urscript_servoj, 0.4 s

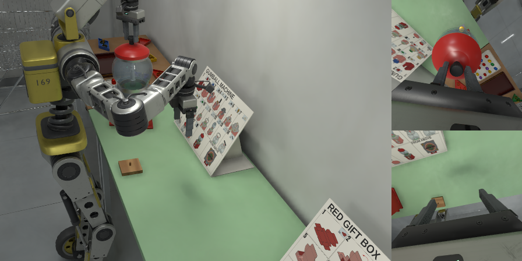R joints 112 80 -102 123 -81 97 43, 341 -331 277, 0 0 -100, 0 -100 0, 102. L joints 147 49 -115 124 -50 89 102, 302 176 396, 1 -1 -100, -58 82 -1, 38. Torso joints 472. Base. Camera -104 -1436 1024, 34 77 -54, 93 -38 5
servoj([1.9584, 1.3905, -1.7719, 2.1425, -1.4174, 1.6846, 0.7545]) # right
rq_move(20) # right
servoj([2.5652, 0.8584, -1.9988, 2.1633, -0.8690, 1.5458, 1.7735]) # left
rq_move(167) # left
set_torso([0.472])
set_base([0.000, 0.000, 0.0000])

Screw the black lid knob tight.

servoj([2.5532, 0.8622, -1.9859, 2.1626, -0.8730, 1.5522, 1.7230]) # left
rq_move(255) # left
